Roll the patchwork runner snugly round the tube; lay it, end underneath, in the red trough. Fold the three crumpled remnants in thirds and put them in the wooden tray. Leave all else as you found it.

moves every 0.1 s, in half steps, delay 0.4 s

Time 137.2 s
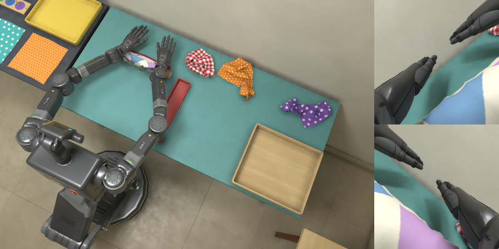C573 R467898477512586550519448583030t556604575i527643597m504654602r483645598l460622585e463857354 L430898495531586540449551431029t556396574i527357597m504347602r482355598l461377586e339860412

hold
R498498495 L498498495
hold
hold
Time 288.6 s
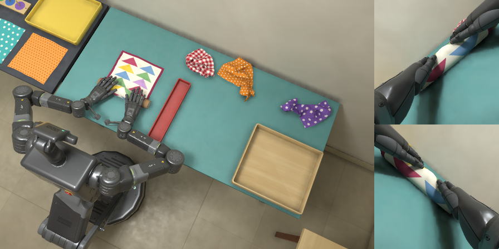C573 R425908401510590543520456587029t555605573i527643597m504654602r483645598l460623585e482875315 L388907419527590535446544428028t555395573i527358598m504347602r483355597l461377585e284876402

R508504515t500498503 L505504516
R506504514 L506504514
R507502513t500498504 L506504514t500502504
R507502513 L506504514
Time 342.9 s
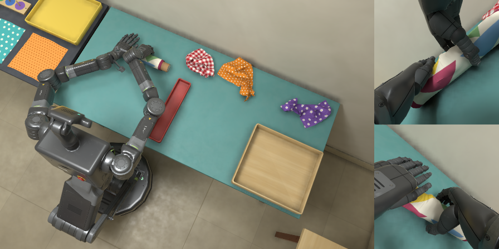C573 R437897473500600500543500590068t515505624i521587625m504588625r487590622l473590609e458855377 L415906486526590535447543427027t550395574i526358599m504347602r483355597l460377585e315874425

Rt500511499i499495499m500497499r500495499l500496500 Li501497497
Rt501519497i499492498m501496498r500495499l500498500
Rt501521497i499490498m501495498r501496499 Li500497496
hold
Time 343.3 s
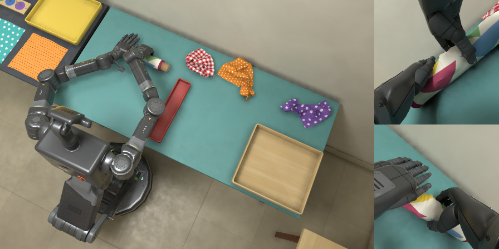C573 R437897473500600500543500590050t515511625i521576626m504577626r487576622l473577609e458855377 L415906486526590535447543427027t550395574i526359600m504347602r483355597l460377585e315874425

Li500500499
Rm500494499r500496499 Li500501501
hold
Rr500497499
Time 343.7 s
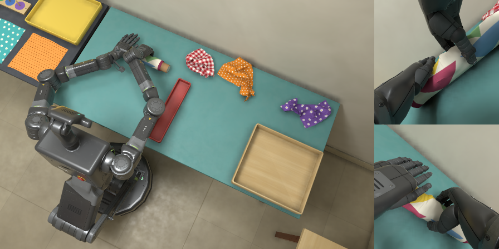C573 R437897473500600500543500590050t515511624i521576625m504576625r487576622l472573609e458855377 L415906486526590535447544427028t550395574i527356597m504347602r483355597l460377585e315874425

hold
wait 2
L501494498
L501492498
L499486497t501500501
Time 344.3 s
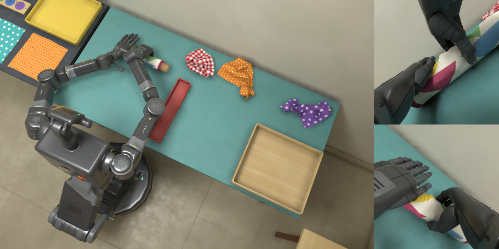C573 R437897473500600500543500590050t515511624i521576625m504576626r487576622l472573609e458855377 L415906486526590535447544427028t550395574i527357597m504347602r483355597l460377585e315874425

L495480497t501500501
L484474500t503500500
L472476501500498500500t504501500
L458476502499496502500
L449476502
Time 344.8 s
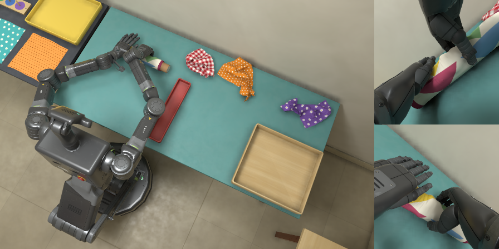C573 R437897473500600500543500590050t515511624i521576625m504576626r487576622l472573609e458855377 L415905486526590535447543427028t551395575i527357597m504347602r483355597l460377585e315873425

L439476504499496502500
L436476502498496504500
L438474496496496503500
L442470489495496504500e453470495
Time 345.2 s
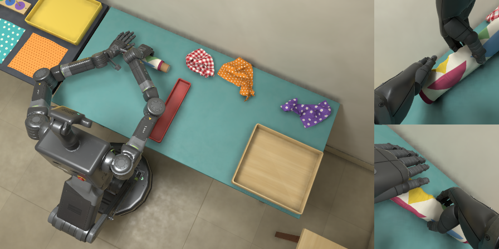C573 R437897473500600500543500590050t515511624i521576625m504576626r487576622l472573609e458855377 L409901487525590535448543426029t555396575i527357597m504347602r483355597l460377585e310871425

L449464477492498507500
L454458466488500510500
L460454456485502510500
L462452452485502510500
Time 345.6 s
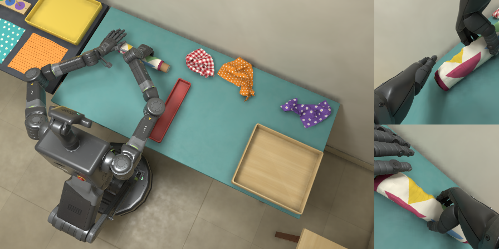C573 R437897473500600500543500590050t515511624i520576625m504576626r487576622l472573609e458855377 L396896487522591534449541424029t556396575i527357597m504347602r483355597l460377585e300868424

L463450451485502510500
L461450450483502511500
L464450449483502511500
L466452450484502512500
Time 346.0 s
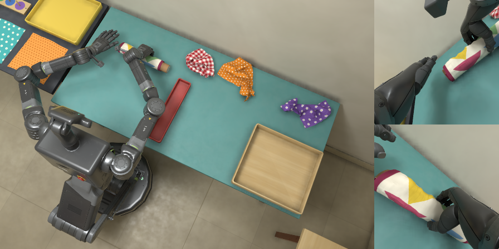C573 R437897473500600500543500590050t515511624i521576625m504576626r487576622l472573609e458855377 L387889480517595527447532421029t556396575i527357597m504347602r483355597l460377585e292861423

L467456455485502510500
L470460459488502510500e484470496
L476468469490502506500
L485478476493500505500
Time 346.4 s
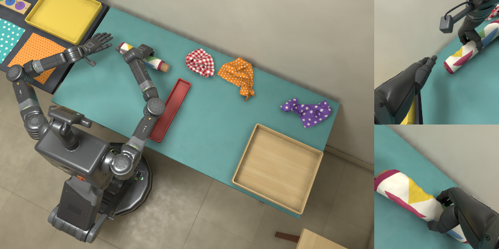C573 R437897473500600500543500590050t515511624i521576625m504576626r487576622l472573609e458855377 L379879470510598516445519419029t556396575i527357597m504347602r483355597l460377585e286854421

L493488487
hold
hold
hold
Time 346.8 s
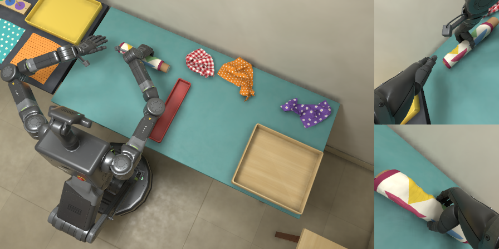C573 R436897473500600500543500590050t515511624i520576625m504576626r487576622l472573609e458855377 L373873463505599509443510419029t556396575i527357597m504347602r483355597l460377585e283849420

R502494496
R500488496
R500482496
R500476496
R501474494
R499474493
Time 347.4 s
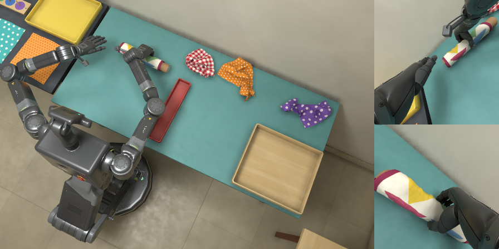C573 R437897473500600500543500590050t516511624i520576625m504576626r487576622l472573609e458855377 L373872462505600508443509418029t556396575i527357597m504347602r483355597l460377585e283848420

R498474495
R499474493
R500476491 L499496497
R502478488500498500500
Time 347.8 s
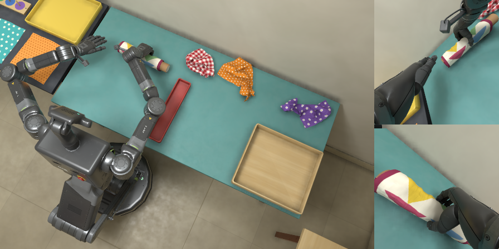C573 R436893472500600500543500590050t516511624i520576625m504576626r487576622l472573609e459854377 L373872462505600508443509418029t556396575i527357597m504347602r483355597l460377585e283848420

R502480483500494500500
R503482477500490500500
R504486471502488501500t500521497
R505488466502484501500
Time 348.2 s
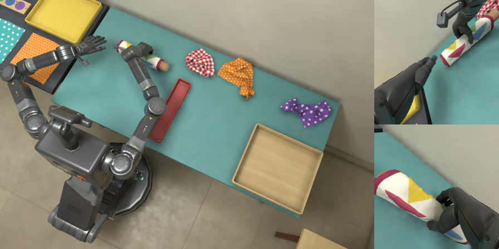C573 R436889471500600500543500590050t516511624i520576625m504576626r487576622l472573609e460852377 L373872462505600508443509418029t556396575i527357597m504347602r483355597l460377585e283848420

R505488462503482499500
R506488460503482499500
R506490460503482499500
R507490461500482500500e537500472
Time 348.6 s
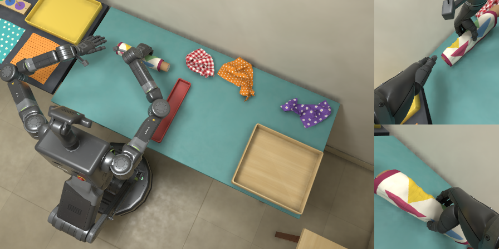C573 R437886467500600501537499593050t516511624i520576625m504576626r487576622l472573609e465852375 L373872462505600508443509418029t556396575i527357597m504347602r483355597l460377585e283848420

R507490461500482500500l500499500e535498473
R507490461500482500500
R506494463502482501500r500498500
R510494464504480502500
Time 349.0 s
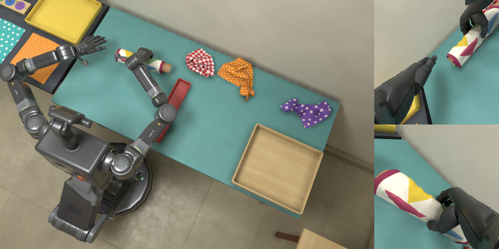C573 R438884460501600503525497597050t516511624i520576625m504576626r487576622l472573609e473854370 L373872462505600508443509418029t556396575i527357597m504347602r483355597l460377585e283848420

R511494467504480502500
R511496467504478502500
R511496467504478502500
R511496467504478502500
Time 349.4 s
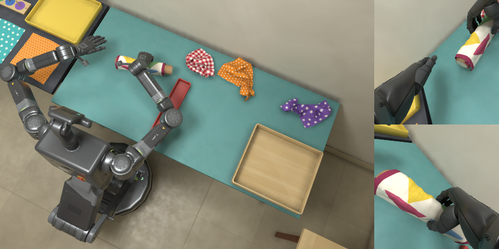C573 R439883453500600504513496599050t516512624i520576625m504576626r487576622l472572609e480854364 L373872462505600508443509418029t556396575i527357597m504347602r483355597l460377585e282848420

R511496467504478502500
R511498467503478499500
R511498467504478500500
R511496467504478502500
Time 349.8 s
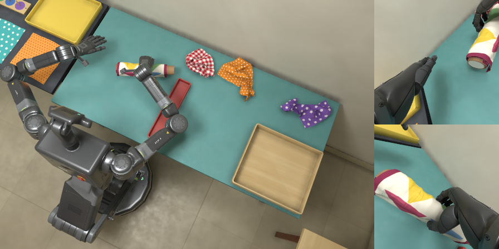C573 R441883447498600506498494600050t516512624i520576625m504576626r487576622l472572609e486856357 L373872462505600508443509418029t556396575i527357597m504347602r483355597l460377585e282848420

R511496467504478502500
R512496470504478502500
R510496469504478502500
R513496468504478502500
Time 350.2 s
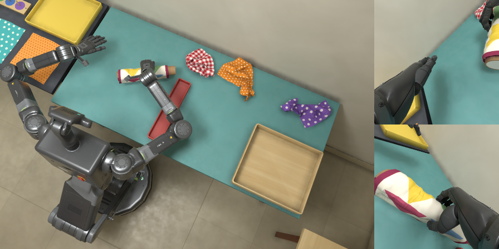C573 R443883441497600509483491598050t516512624i520576625m504576626r487576622l472572609e491858351 L373872462505600508443509418029t556396575i527357597m504347602r483355597l460377585e282848420

R511498467502478501500
R511498467502478501500
R510496469504480502500e516496470
R510496469504480502500
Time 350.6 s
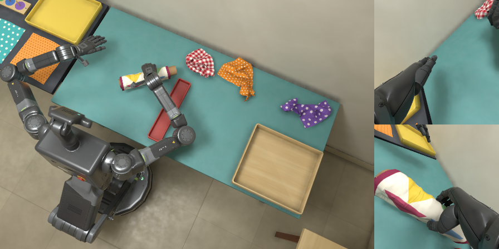C573 R445883435495599510469488594050t516512624i520576625m504576626r487576622l472572609e495859344 L373872462505600508443509418029t556396575i527357597m504347602r483355597l460377585e282848420

R510496469504478502500
R511496467504478502500
R512498470504478502500
R512496470504478502500
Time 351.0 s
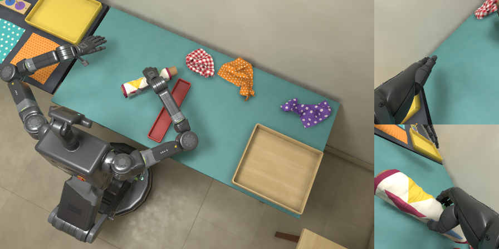C573 R447883429492599512455486588050t516512624i520576625m504576626r487576622l472572609e498859338 L373872462504600508443509418029t556396575i527357597m504347602r483355597l460377585e282848420

R512496470502478501500
R511498467502478501500
R511498467504478502500
R513498468504478502500
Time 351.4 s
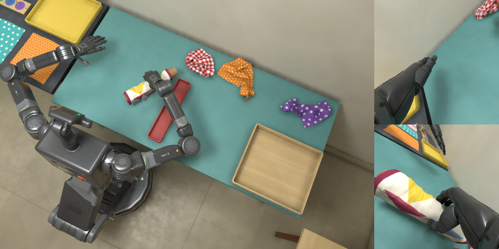C573 R449882423489599513443483580050t516512624i520576625m504576626r487576622l472572609e501860332 L373872462505600508443509418029t556396575i527357597m504347602r483355597l460377585e283848420

R514498469504480502500
R516498470504482502500
R516498470501484503500
R517500468501486503500
